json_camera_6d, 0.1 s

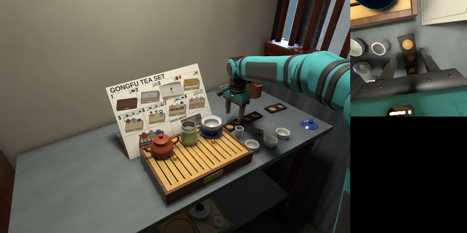R 265 -9 962, 5 82 57, -55 -45 71, 65. Camera 1425, -6 -82 -57
{"arm": {"position": [0.265, -0.009, 0.962], "rotation": [-0.837, 0.346, -0.425, -0.545, -0.450, 0.707], "gripper": 0.065}}

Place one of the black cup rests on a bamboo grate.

{"arm": {"position": [0.269, 0.013, 0.979], "rotation": [-0.838, 0.350, -0.418, -0.542, -0.452, 0.708], "gripper": 0.065}}
